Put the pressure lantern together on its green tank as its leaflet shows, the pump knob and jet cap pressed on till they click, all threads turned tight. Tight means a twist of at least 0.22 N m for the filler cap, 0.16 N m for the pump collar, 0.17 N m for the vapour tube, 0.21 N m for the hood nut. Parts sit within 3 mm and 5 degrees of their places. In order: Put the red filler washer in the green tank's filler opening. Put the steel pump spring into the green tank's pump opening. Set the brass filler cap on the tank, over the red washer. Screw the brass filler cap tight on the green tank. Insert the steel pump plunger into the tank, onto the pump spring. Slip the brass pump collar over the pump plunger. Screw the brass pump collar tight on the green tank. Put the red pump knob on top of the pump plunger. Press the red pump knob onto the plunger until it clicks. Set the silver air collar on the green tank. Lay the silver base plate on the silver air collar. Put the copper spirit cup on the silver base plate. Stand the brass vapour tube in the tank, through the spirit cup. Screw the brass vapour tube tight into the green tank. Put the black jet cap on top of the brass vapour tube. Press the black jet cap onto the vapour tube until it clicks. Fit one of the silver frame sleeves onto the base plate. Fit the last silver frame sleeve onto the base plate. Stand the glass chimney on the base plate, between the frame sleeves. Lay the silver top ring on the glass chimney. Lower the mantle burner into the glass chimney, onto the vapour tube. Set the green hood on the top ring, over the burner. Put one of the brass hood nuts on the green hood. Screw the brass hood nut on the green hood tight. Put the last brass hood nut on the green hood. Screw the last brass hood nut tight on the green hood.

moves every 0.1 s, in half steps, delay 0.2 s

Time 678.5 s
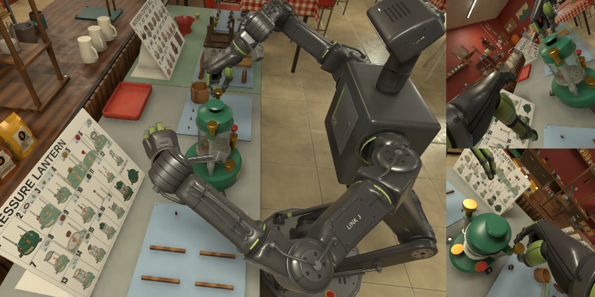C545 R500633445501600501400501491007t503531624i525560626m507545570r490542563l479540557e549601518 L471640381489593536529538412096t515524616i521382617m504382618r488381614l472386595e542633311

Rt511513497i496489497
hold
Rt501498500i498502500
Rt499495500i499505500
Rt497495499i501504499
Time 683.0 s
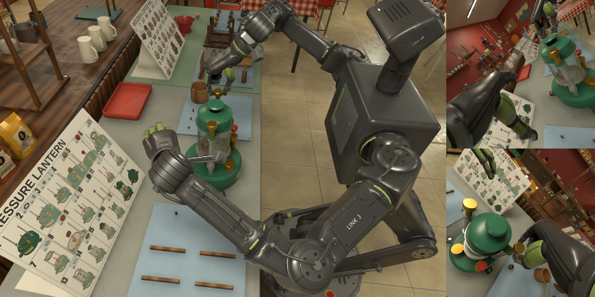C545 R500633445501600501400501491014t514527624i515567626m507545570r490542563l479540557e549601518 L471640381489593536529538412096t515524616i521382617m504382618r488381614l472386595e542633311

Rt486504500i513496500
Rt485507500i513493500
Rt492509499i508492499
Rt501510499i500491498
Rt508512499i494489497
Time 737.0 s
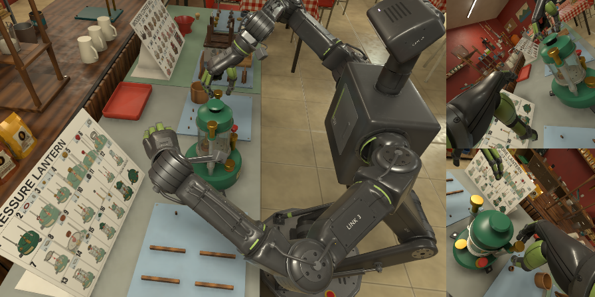C545 R501634446501600500402501482035t515522624i524572625m506572626r490540566l478539559e554594521 L471640381489593536529538412096t515524616i521382617m504382618r488381614l472386595e541634311

Rt501506498i499498499m500496498
Rt502521492i498492497m500489494r500500498l501501498
Rt504533486i498485495m499483492r500500497
R502498502t504537483i498483494m499481491r500500497l501501497
Ri497482493m499480490r500500497
Rt505536483r500500497l500500498
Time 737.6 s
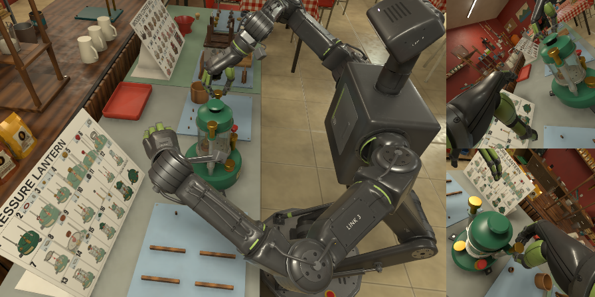C545 R500634446500600500402500483019t515530624i524564625m506564626r490540564l479540558e554594521 L471640381489593536529538412096t515524616i521382617m504382618r488381614l472386595e541634311

Rr500500497l500500498
Rt505535484i498483494m501481491r500500497l500500498
R500498502500502500500t505534485r500501497l500501498
R500498502500512500500i497484495m502482492l500501498
R502498502500520500500t504532486i497486495m501483492r500501498l500501498e497482486
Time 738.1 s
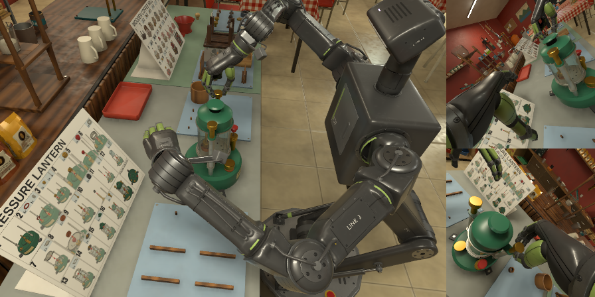C545 R500634446500600500402500482018t514530624i523564625m504563625r490540560l479540554e554594521 L471640381489592536529538412096t515524616i521382617m504382618r488381614l472386595e541634311

R502498502500524500500t504531487m500483492r500501498l500501498
R502498500500526500500t505529488i497487495m499484492
R500498502500526500500t506528489i497488496m500484493r500501499
R500498502500526500500t508527490r499502499
R500498504500528500500i497489497
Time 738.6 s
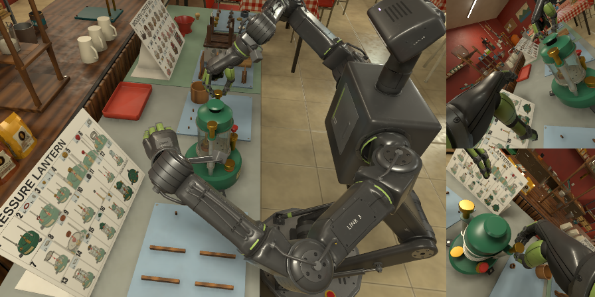C545 R500634445500600500400500500018t512530624i525562625m506565626r490542556l478542551e553591518 L471640381489592536529538412096t515524616i521382617m504382618r488381614l472386595e542633311

R502498504500526500500
R502498504502520500500t512528490i498491497
R502498504502512500500t513527490m498484493
R502498500500510500500t512526491i498490496m499487494
R502498498500510500500t512525491m499489495
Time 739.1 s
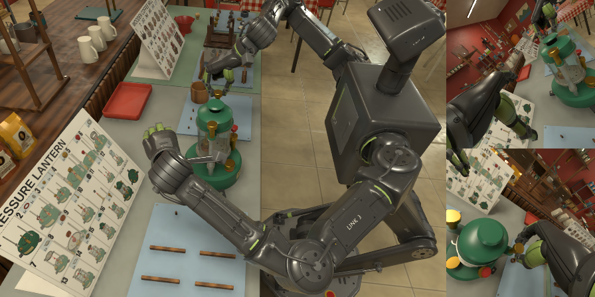C545 R500634446500600500402500522019t510529624i524563625m507563625r489543555l478542551e551588513 L471640381489593536529538412096t515524616i521382617m504382618r488381614l472386595e542633311

R502498498500508500500i497489496
R502498496498510500500t512527490i497487496m499488495
R502498498500516500500t513529489
R500498498500520500500
R500498496500518500500t514530488i497486495m500487494
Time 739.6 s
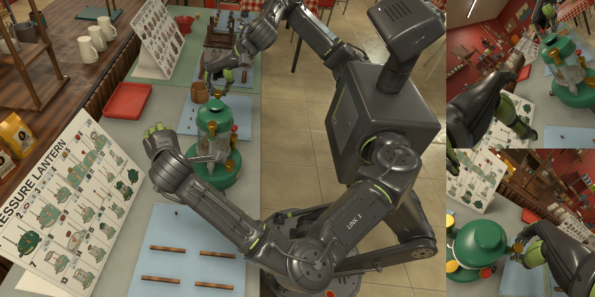C545 R500634446500600500404500529019t511529624i524564625m506562625r489543555l478542551e551587511 L471639381489593536529538412096t515524616i521382617m504382618r488381614l472386595e541633311

R500498498500514500500
R502498498500510500500t512529488e501490488
R502498498500508500500
R502498498498510500500
R502498500498510502500
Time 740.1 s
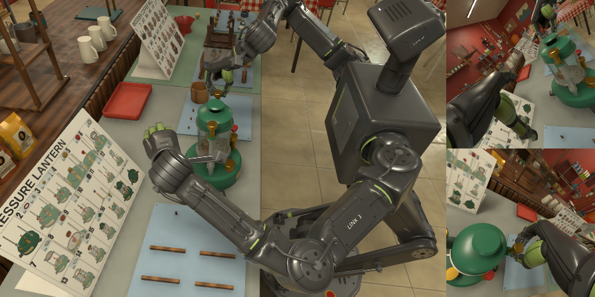C545 R500634446500600501410500543019t513529624i524563625m505563625r489543555l478542551e550585507 L471640381489593536529538412096t515524616i521382617m504382618r488381614l472386595e541633311

R502498502500498500500t512530488
hold
Rt512530488
hold
hold
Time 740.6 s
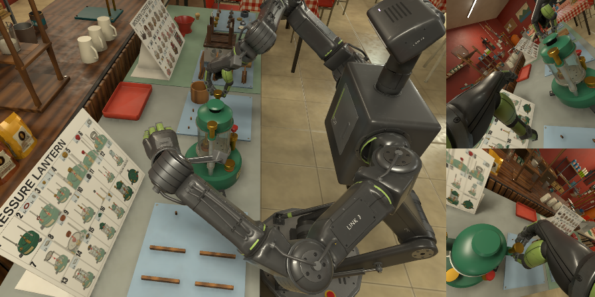C545 R500634446500600500411500545019t513529624i524563625m505563625r489543555l478542551e550585507 L471640381489592536529538412096t515524616i521382617m504382618r488381614l472386595e541633311

Rt510524492i498489497m500489496
Rt503508498i499496499m500496499
Rt500499500i500501500m500501500
Rt500497500i500503500m500503500
Rt501496500i500505500m500505500
Rt502490500i500512500m500512500r500498504l501498504
Ri500508500m501509500l500499503
Rt501495500r500498507l501498505
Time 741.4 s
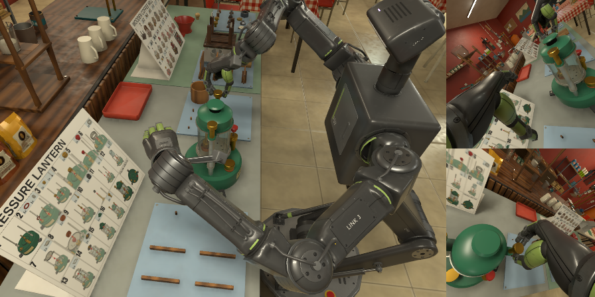C545 R500634446500600500411500545026t513526624i524567625m505566626r489543555l478542551e550585506 L471640381489592536529538412096t515524616i521382617m504382618r488381614l472386595e541633311

Rr500499504l500500503
Rt500501500r500500504l500500503
R502494502r500500502l500500502
R500468504500494502500r500500502
R497444510498488504500r500500502l501500501
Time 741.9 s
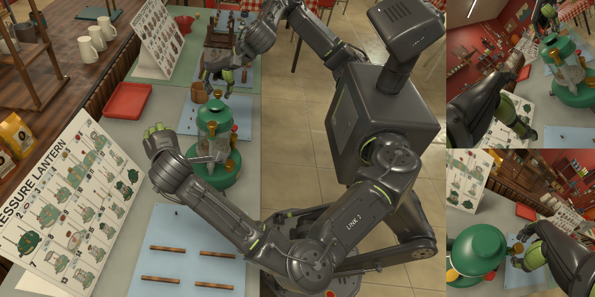C545 R500634446500600500411500545042t515518624i524575625m506575626r490541563l478540557e550585506 L471640381489592536529538412096t515524616i521382617m504382618r488381614l472386595e542633311

R493456519498478506500l501500501
R490482525497470508500
R486500527497466510500
R486508527497464510500r500499500l500499501
R486512527497464508500e524534554
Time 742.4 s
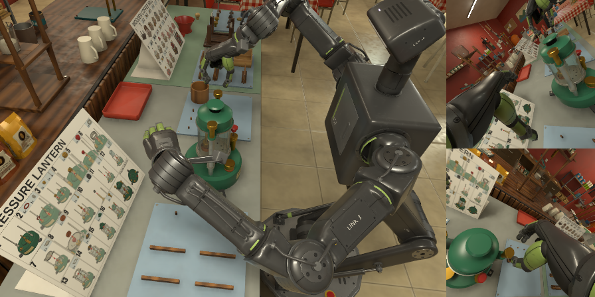C545 R498625449496600499405496531041t515519624i524575625m506575626r490541566l479540559e553585513 L471639381489592536529538412096t515524616i521382617m504382618r488381614l472386595e542633311

R486512527497464508500
R488510527495464510500
R486510527495464510500
R486512527497466510500
R486512527497466510500
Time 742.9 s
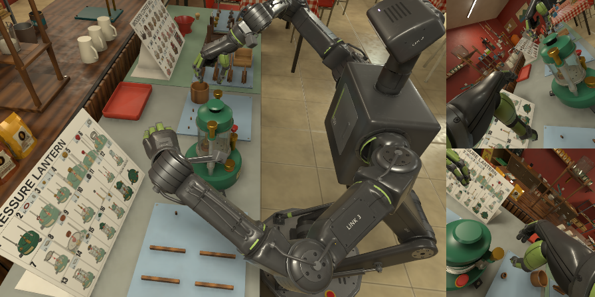C545 R493629456488599493401488497041t515519624i524575625m506575626r490540566l478539560e560595527 L471640381489592536529538412096t515524616i521382617m504382618r488381614l472386595e541634311

R486510527497464510500
R486510527495464510500
R486512525495464510500
R484512525497464510500
R484510525497466510500e509524511
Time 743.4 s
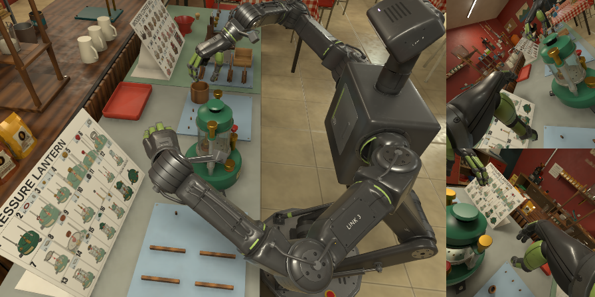C545 R488632462483598486408479467041t515519624i524575625m506575626r490540566l478539560e566606537 L471639381489593536529538412096t515524616i521382617m504382618r488381614l472386595e541634311

R484512527497466510500
R486512527497464510500
R486512525497464510500
R484510525497464510500
R484510525497464510500
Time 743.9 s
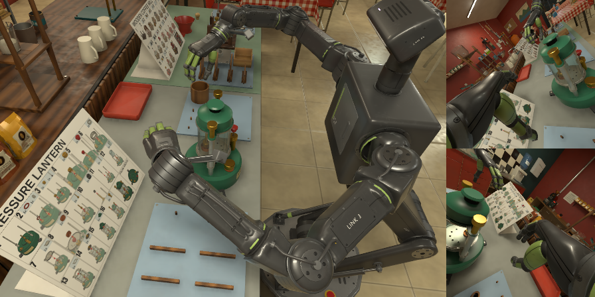C545 R483636470481595475428469438041t515519624i524575625m506575626r490540566l478539560e569615540 L471640381489593536529538412096t515524616i521382617m504382618r488381614l472386595e542633311

R486510523499468508500
R489508519499472508500
R495504510500482506500
R500500502500494502500
hold
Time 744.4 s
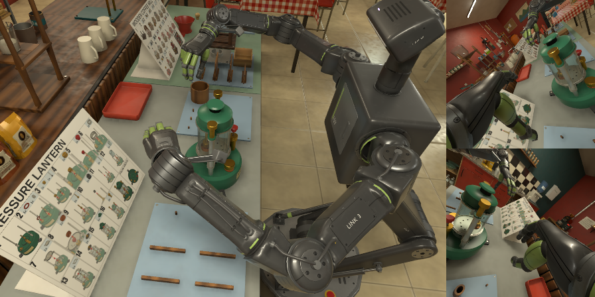C545 R479639476482592467454462420041t515519624i524575625m506575626r490540566l478539560e564622538 L471640382489593536529538412096t515524616i521382617m504382618r488381614l472386595e542633311

R502498500
hold
hold
hold
hold
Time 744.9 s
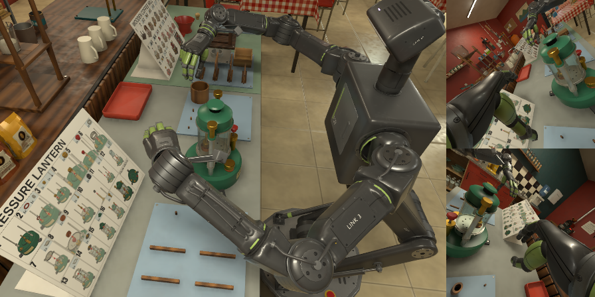C545 R478639476482592466456462419041t515519624i524575625m506575626r490540566l478539560e563623537 L471639381489593536529538412096t515524616i521382617m504382618r488381614l472386595e542633311

hold
hold
hold
hold
hold
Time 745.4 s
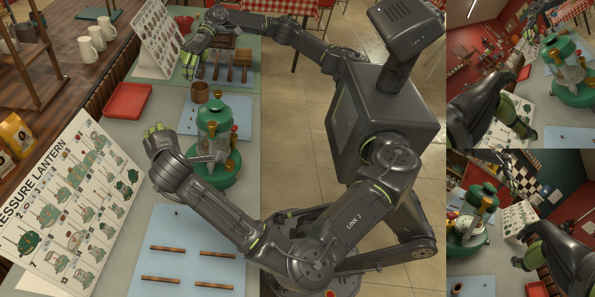C545 R478639476482592466456462419041t515519624i524575625m506575626r490540566l478539560e563623537 L471639381489593536529538412096t515524616i521382617m504382618r488381614l472386595e542633311

done
